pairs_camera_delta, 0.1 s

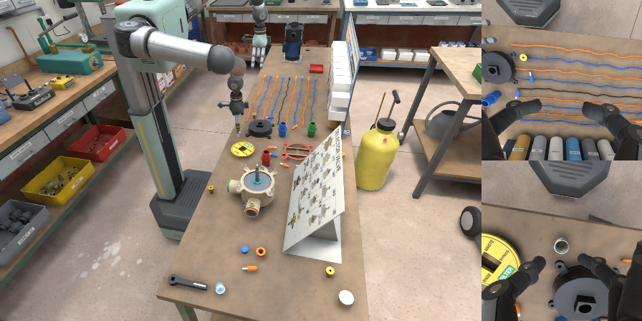R -14 -186 1424, 5 75 66, 0 -66 75, 42, tips 0 -31 144, 23 98 133, 0 29 147, -23 98 133. L 107 -544 1495, 5 75 66, 23 -65 73, 47, tips 0 34 129, 23 -103 129, 0 -31 130, -23 -103 129. Base. Camera 857, -5 -76 -65

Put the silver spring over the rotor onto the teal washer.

R: position x=+0 y=+15 z=+13 grip=-1 thumb thumb_x=+0 thumb_y=+0 thumb_z=+0 index index_x=+0 index_y=+5 index_z=-5 middle middle_x=+0 middle_y=+0 middle_z=+0 ring ring_x=+0 ring_y=+5 ring_z=-5 | L: position x=+0 y=+0 z=+0 grip=+1 thumb thumb_x=+0 thumb_y=+0 thumb_z=+0 index index_x=+0 index_y=+0 index_z=+0 middle middle_x=+0 middle_y=+0 middle_z=+0 ring ring_x=+0 ring_y=+0 ring_z=+0 | base forward=+0 left=+0 turn_left=+0.0
